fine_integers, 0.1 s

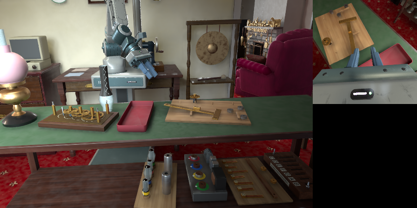R 612 305 181, 32 60 -73, 88 -47 1, 31. Base. Camera 1589 399 398, -94 -8 -33, -7 100 -3
61159,30452,18126,-22438,-13540,-8888,3053,0,0,0

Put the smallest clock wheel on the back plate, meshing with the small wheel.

56895,34337,16455,-21533,-14519,-8460,3053,2,0,3
